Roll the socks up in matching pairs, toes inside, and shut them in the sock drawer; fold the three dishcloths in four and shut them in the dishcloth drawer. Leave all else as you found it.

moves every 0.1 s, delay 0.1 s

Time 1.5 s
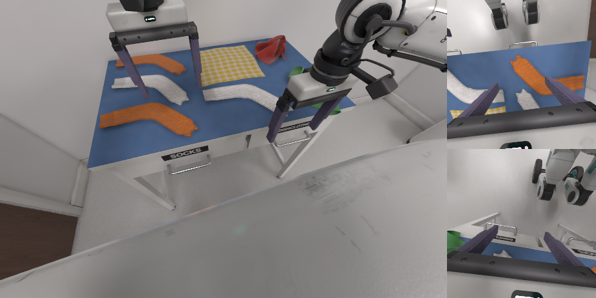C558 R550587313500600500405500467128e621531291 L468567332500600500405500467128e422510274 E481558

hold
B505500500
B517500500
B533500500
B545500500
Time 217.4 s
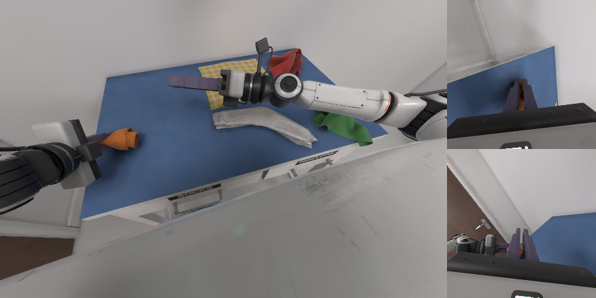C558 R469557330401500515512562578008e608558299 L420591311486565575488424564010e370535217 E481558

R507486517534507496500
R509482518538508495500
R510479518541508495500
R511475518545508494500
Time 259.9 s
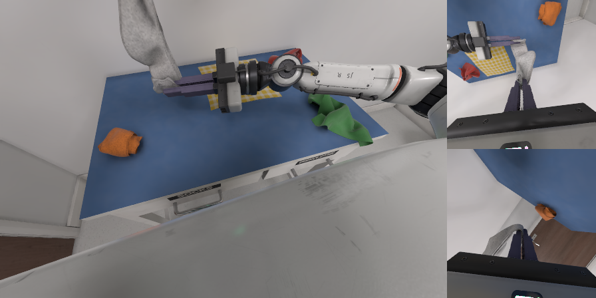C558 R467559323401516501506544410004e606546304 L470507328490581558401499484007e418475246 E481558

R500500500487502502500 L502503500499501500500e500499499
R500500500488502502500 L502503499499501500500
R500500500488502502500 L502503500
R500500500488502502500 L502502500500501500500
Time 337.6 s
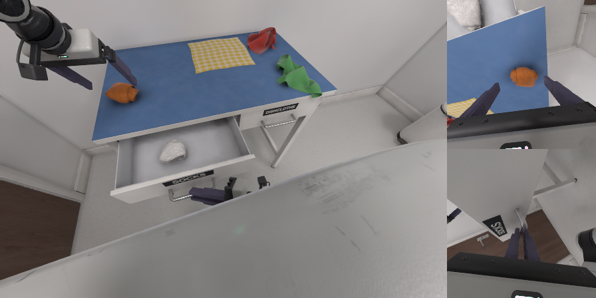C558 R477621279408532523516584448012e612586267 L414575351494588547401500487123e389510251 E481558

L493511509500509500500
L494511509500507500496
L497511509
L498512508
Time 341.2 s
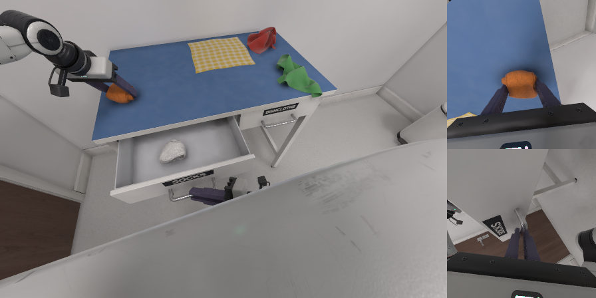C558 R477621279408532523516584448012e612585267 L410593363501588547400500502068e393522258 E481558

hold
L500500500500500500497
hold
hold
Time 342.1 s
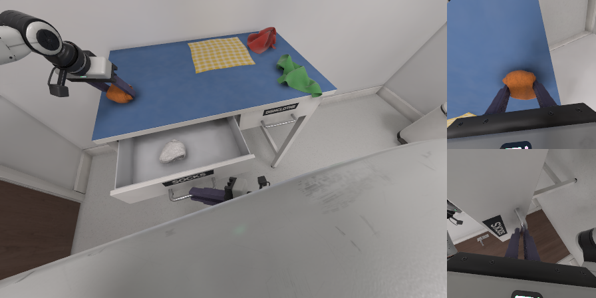C558 R477621279408532523516584448012e612585267 L410593363501588547400500502057e393522258 E481558

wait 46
L500499500
L500497499
L501495499
L501493499
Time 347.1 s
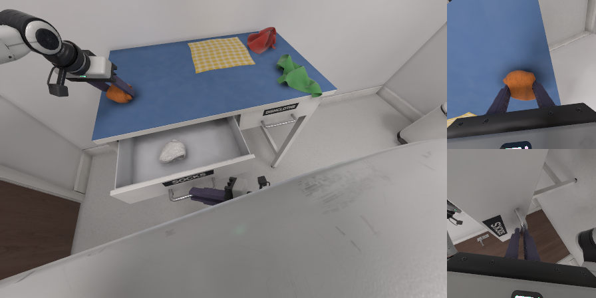C558 R477621279408532523516584448012e612585267 L410593362501588547400500502053e392522258 E481558

L501490498
L502488496
L503487495
L504485494
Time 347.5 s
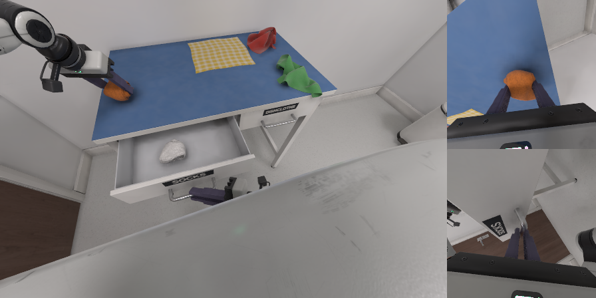C558 R477621279408532523516584448012e612585267 L411588361501588547400500502053e392520257 E481558

L504484494
L505485494499500500500
L505486495
L504489495e500490496
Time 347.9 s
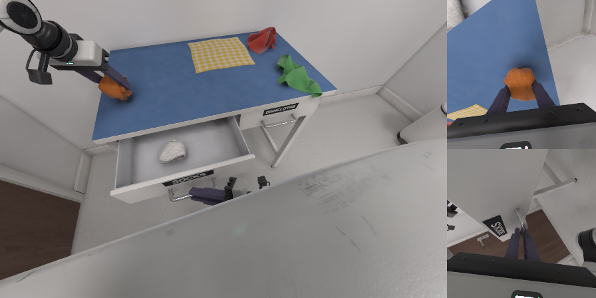C558 R477621279408532523516584448012e612585267 L412581359501588547400500502053e391517255 E481558

L502493497
L501497499
hold
hold
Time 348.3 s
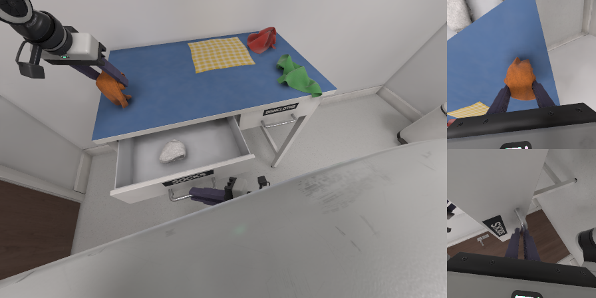C558 R476621279408532523516584448012e612585267 L413578357501588547400500502053e391514254 E481558

hold
L506496496501502500500
L511492492501503499500
L513488489501504499500
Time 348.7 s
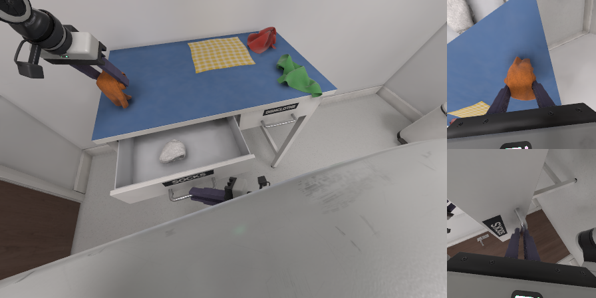C558 R477621279408532523516584448012e613585267 L415577356502588548400500504053e390513253 E481558

L516487488501506499500
L518487486501506499500
L520488485501507499500
L521491485501508499500
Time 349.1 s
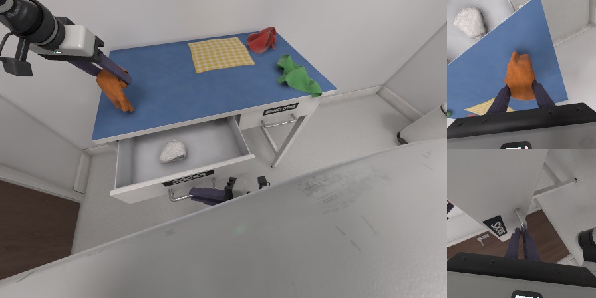C558 R477621279408532523516584448012e612585267 L423571350507587549401501512053e388511249 E481558

L522494485501508498500
L525497484501508498500e495498492
L527499483502509498500e496496492
L531500481502510498500e496499493
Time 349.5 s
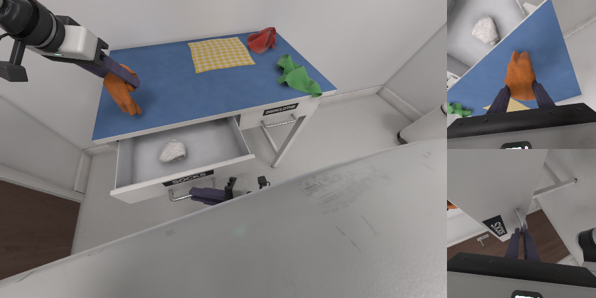C558 R477621279408532523516584448012e613585267 L434569343515586550403503525053e385510246 E481558

L533501479502511498500
L536501478502512498500
L539501477502513498500
L540502477502514498500
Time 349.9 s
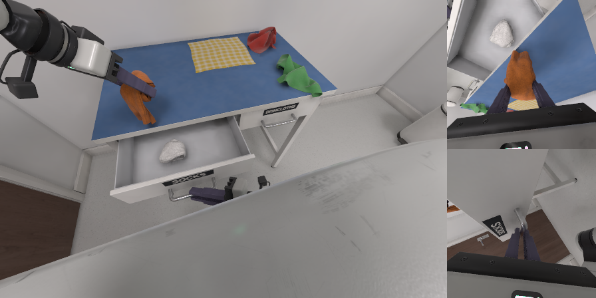C558 R477620279408532523516584448012e613585267 L449569334526583549409504541053e384510243 E481558

L540502478503514497500e500501501
L541502480503514497500
L540502481503514497500
L538503483502514497500
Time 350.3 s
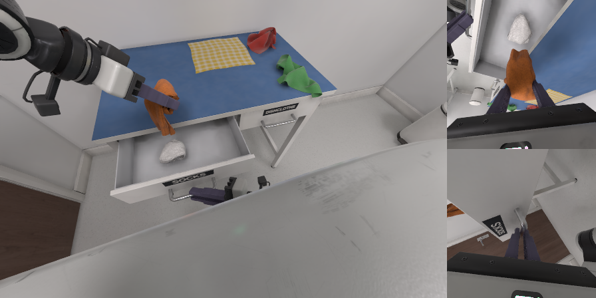C558 R476621279408532523516584448012e612585267 L467570324539580546420504560053e384511244 E481558

L535502485502514497500
L532503488503514497500
L529503492503514498500
L526506496503514498500e507508512
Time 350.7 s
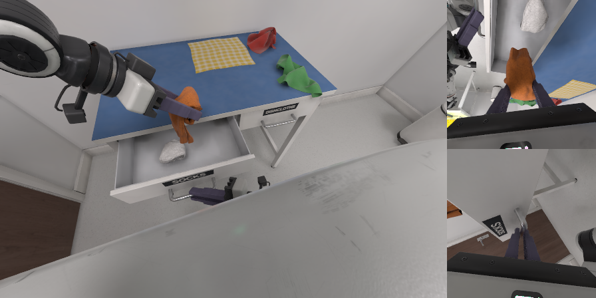C558 R477621279408532523516584448012e612585267 L482571318551576539435504576053e386514248 E481558

L525510498503514497500
L523515499503515497500
L523519499503515497500
L521522500503514497500
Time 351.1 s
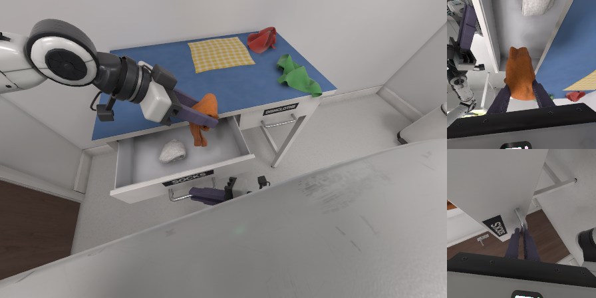C558 R477621279408532523516584448012e613585267 L493576318562573530454503589053e389520255 E481558

L518524500503513498500
L514523500502509498500
L511522501502506499500
L507521501e507510506
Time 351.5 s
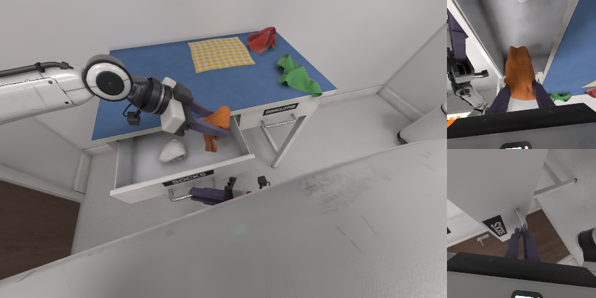C558 R477621279408532523516584448012e612585267 L501587318569570521470501595053e393532260 E481558

L504520500e505507504
L503519501e504508503
L502519500e503509502
L502515500e502509501
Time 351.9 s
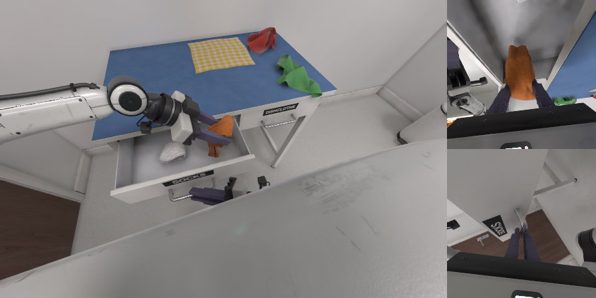C558 R477621279408532523516584448012e612586267 L503596318569570520472500596053e396537262 E481558

L501512500e502507501
L500507500e500502500
Le500499500
hold
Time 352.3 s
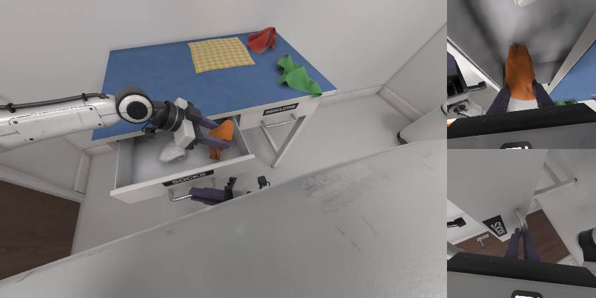C558 R477621279408532523516584448012e612585267 L504600318569570521471500596053e396539262 E481558

hold
hold
hold
hold
hold
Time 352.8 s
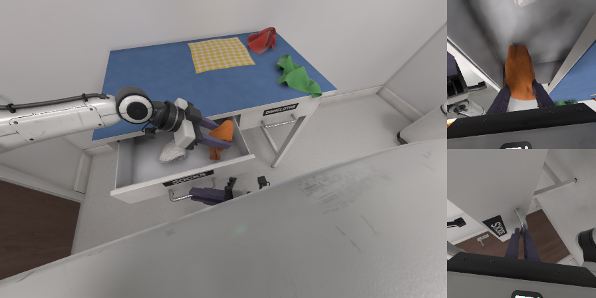C558 R477621279408532523516584448012e612586267 L503600318569570521471500596053e396539262 E481558

L499503500
L498506499
L497508499
L496508499
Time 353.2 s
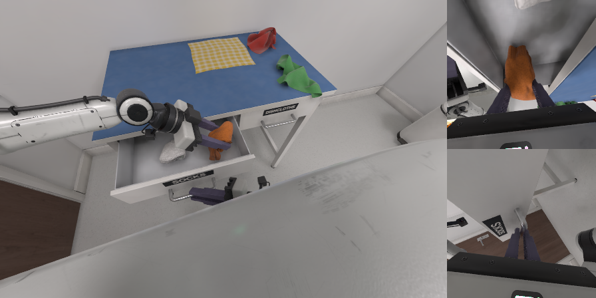C558 R477621279408532523516584448012e612586267 L503602318569570521471500596053e396540262 E481558

L495508499
L494508498
L493508498
L492507497
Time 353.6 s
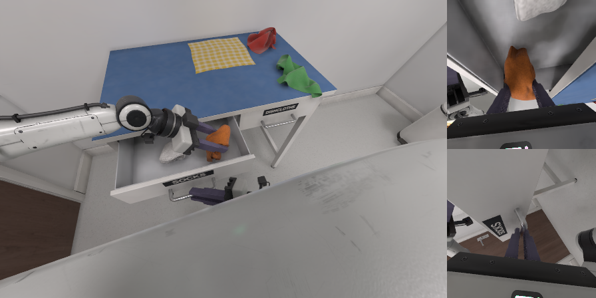C558 R477621279408532523516584448012e612586267 L501606317569570521471500596053e395542261 E481558

L491507497
L491508498
L492508498
L492509497499500501500
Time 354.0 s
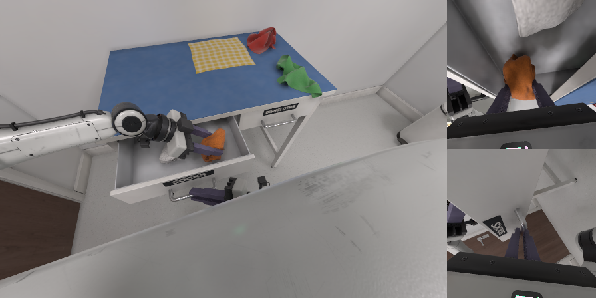C558 R477621279408532523516584448012e612586267 L497609316569570521471500596053e392545258 E481558

L491509497499500502500
L490509498499500503500
L490510497499500504500e499496500
L490511497499500505500e499493501
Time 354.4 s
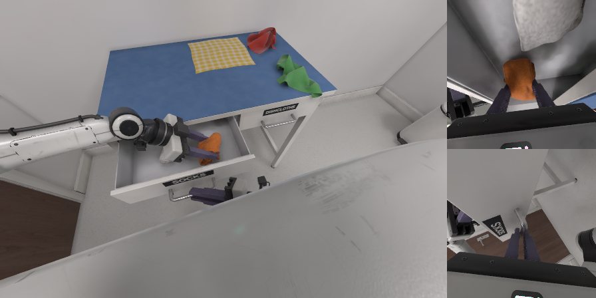C558 R477621279408532523516584448012e612586267 L493613315566572520471500596053e391546256 E481558

L490511497498500505500
L490511497498500506500
L491511498498500507500
L492510497498501507500
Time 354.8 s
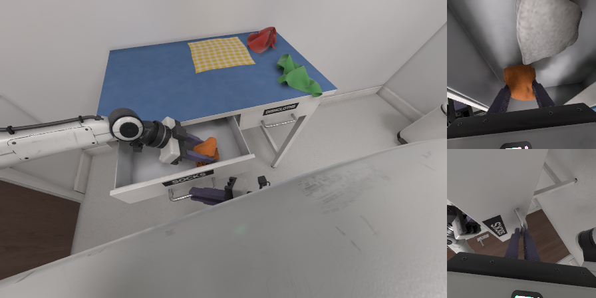C558 R477620279408532523516584448012e613585267 L488618313560578518471500596053e391543257 E481558

L492508498498500506500
L493506499499500505500
L495505499499500504500
L495505498499500504500
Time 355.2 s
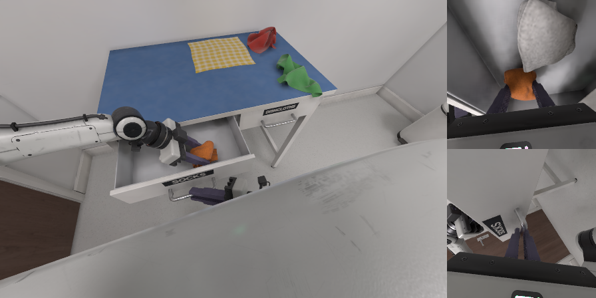C558 R477620279408532523516584448012e612585267 L485621313554583516472500596053e392541259 E481558

L496504499499500504500
L497503499
hold
hold
